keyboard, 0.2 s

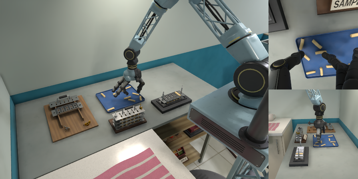R -4 702 1026, 2 100 0, -95 2 -31, 58, tips 0 -41 176, 30 125 157, 0 40 179, -30 124 157. Base. Camera 1590, 1 56 83, 100 -1 0

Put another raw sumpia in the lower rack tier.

> a22 f5 w1 q6
